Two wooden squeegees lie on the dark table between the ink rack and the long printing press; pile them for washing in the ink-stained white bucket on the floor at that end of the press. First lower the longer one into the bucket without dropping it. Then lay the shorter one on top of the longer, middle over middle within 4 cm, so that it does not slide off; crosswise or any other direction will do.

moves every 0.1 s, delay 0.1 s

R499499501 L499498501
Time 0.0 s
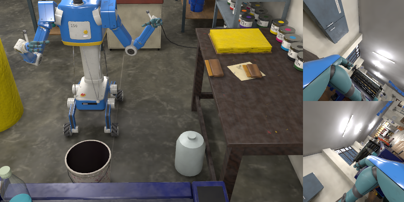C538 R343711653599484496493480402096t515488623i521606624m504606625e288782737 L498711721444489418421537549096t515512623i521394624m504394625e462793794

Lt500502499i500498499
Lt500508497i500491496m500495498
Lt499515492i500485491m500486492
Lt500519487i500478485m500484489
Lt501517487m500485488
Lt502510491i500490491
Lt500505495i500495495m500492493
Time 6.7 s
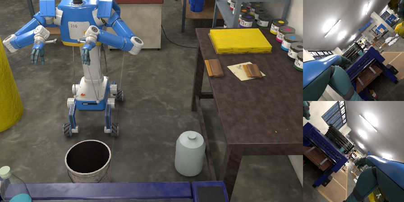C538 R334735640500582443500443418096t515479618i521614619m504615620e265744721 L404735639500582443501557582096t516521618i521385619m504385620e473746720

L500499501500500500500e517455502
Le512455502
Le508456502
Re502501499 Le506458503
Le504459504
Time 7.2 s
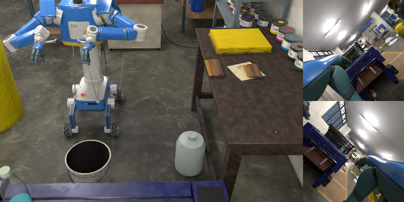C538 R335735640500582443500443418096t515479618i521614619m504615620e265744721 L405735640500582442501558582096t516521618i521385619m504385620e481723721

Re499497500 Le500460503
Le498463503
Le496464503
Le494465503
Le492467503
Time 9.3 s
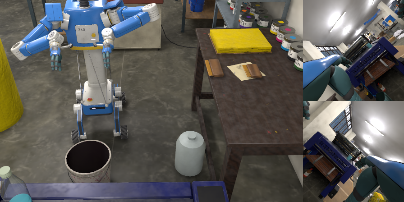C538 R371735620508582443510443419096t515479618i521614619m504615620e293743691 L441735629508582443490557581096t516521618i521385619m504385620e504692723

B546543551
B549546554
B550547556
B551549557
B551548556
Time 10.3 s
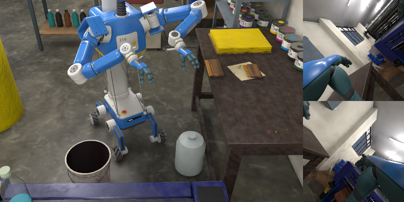C538 R500735591529582451542443430096t515479618i521614619m504615620e399743625 L561735626529582451458557571096t516521618i521385619m504385620e581692737

B538535542
B532530536
B528525531
B523520525
B517515518
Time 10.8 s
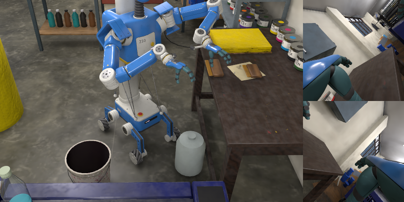C538 R546735593536582455551443436096t515479618i521614619m504615620e443743612 L601735637536582455449557564096t516521618i521385619m504385620e606692751

B511509511
B504504505
hold
hold
hold
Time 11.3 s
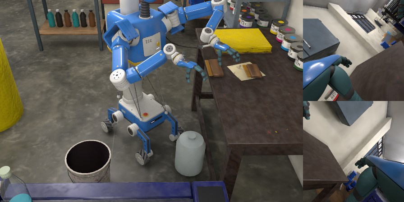C538 R561735596538582457554443439096t515479618i521614619m504615620e455743610 L614735642538582457446557561096t516521618i521385619m504385620e612692754

hold
hold
hold
hold
hold
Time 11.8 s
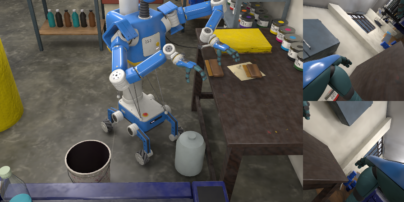C538 R561735596538582457554443439096t515479618i521614619m504615620e455743610 L614735642538582457446557562096t516521618i521385619m504385620e612692755

hold
R503500508500498501500 L504500503501498501500
R507501517501496503500 L510502507501495503500
R513503528502492505500 L518503511502491505500
R517504536503490506500 L523505513503489507500
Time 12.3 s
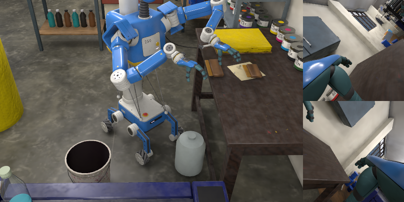C538 R563735600538583459558445440096t515479618i521614619m504615620e457743610 L616736644538584460441555560096t516521618i521385619m504385620e612692755

R521506542503488507500 L528506515504487508500
R523506547504487508500 L531507517504485509500e500499504
R523506548504487508500 L532508518504484509500e500499502
R524507550504486508500 L532508519504484509500e500499501
R524507549504486508500 L532508518504484509500
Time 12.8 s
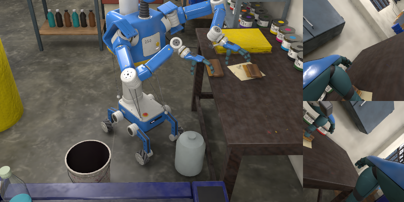C538 R574739623534590473577457452096t515479618i521614619m504615620e470742612 L632740652533591475421541545096t516521618i521385619m504385620e612692757

R524507549504486508500 L532507518504484509500
R524507549504486508500e535492512 L533508518504484509500
R523507548504486508500 L532507518504485509500
R524506549504486508500 L533508518504485509500
R523506548503487508500 L531507517504485509500e500501491
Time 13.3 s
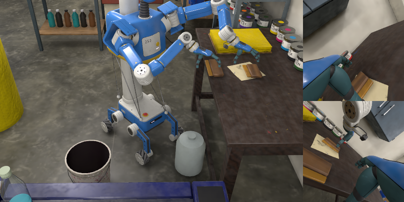C538 R587744648524596486592473471096t515479618i521614619m504615620e488739617 L649745662521597489406523523096t516521618i521385619m504385620e613693757

R524507548503486508500 L530507517504486509500
R523507547504486507500 L526505514504487507500
R521506545504487507500 L520505512503490505500
R519505540504489506500 L513502508502493504500
R514504531503492505500e519488515 L506500505
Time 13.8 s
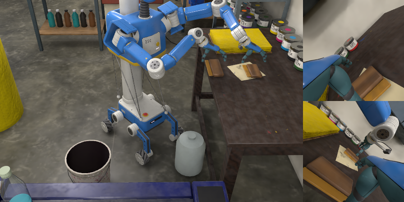C538 R599748673512599497599488492096t515479618i521614619m504615620e506737629 L662750669509600499400509503096t516521618i521385619m504385620e613694753

R509502522502494503500e511484507
R504500511e506488503
L498497499
hold
hold
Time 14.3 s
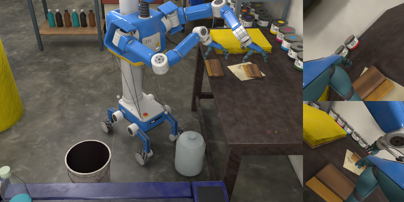C538 R603750681508600500600492499096t515479618i521614619m504615620e512731633 L663750670508600500400508501096t516521618i521385619m504385620e613695752

hold
hold
hold
R498498499 L498498500
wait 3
R498505500 L498504500500499500500
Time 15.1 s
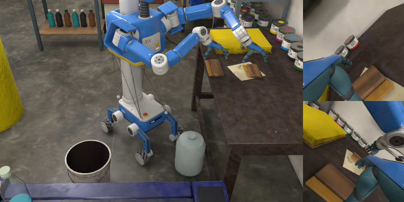C538 R603750680509600500600491499096t515479618i521614619m504615620e511732633 L663750670508600500400508501096t516521618i521385619m504385620e613695752

R497512498500499500500 L498512500
R496519497 L497520500501499499500
R496523497500499500500 L497523500501499499500
R496524498 L497523500
R497523498 L498522500
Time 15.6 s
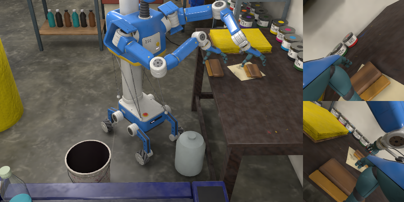C538 R602757679508600500600492500096t515479618i521614619m504615620e509736632 L662757670509600501400509500096t516521618i521385619m504385620e614698751

R498520500 L499519500e501507495
R499515500 L499515500
R498509500 L498508500
hold
hold
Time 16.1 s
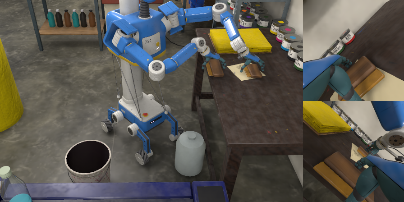C538 R602767679508600500600492500096t515479618i521614619m504615620e507742632 L662767670509600501400509499096t516521618i521385619m504385620e614701750

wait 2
Rt500505503i500494504m500494504 Lt500495503i500506504m500506504
R499498500t500511506i500488506m500488505 Lt500489506i500512506m500512505
Ri500486505m500488504 Li500515505m500512504
Rt500511504i500486503m500489502 L499498500t500489504i500514503m500512502
Rt500511502i500502500m500488501 L499499500500499500500t500488502i500497499m500513500
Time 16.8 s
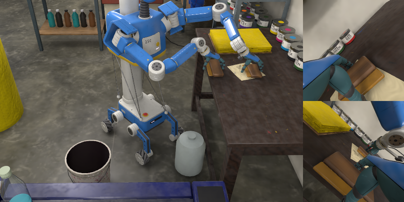C538 R602767679509600500600491500096t515487623i521605624m504605624e507742632 L662767670509600501400509499096t515514622i521396624m504395625e614701750

Rt500504501m500487501 Lt500492501m500512500
Rt500505502i500489502m500498501 Lt500493502i500509501m500502500
Rt501530503i499470503m500490500 Lt501465504i500533501m500513500
Rt502557498i499460500m500483499 Lt503441498i499546497m500522498
Rt503566494i499459497m500481498 Lt503433494i499545494m500524498
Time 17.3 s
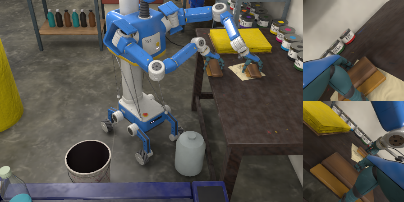C538 R602767679509600500600491500094t515489623i521599626m504597626e507742632 L662767670508600501400508499091t515509624i521403625m504403625e614701749

Rt503567493i499460496m501477498 Lt503433493
Rm501476498
Rt503564493
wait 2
R499490500 L499490501
R499480500 L499479501
